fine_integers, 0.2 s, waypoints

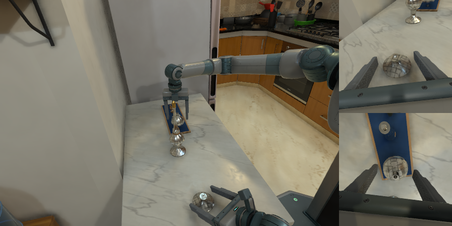R 536 -586 84, 0 0 -100, -89 46 0, 95. L 620 -128 30, 28 -84 -46, -95 -32 0, 97. Base. Camera 823 232 667, -24 -81 -54, -94 34 -9
53606,-58591,8368,-16380,26788,-8,9482,61970,-12807,2975,18365,-13160,11216,9708,0,0,0

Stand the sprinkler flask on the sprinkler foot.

53656,-58669,5051,-16497,26670,-106,9482,62071,-12759,1636,18361,-13164,11257,9708,2,-11,1
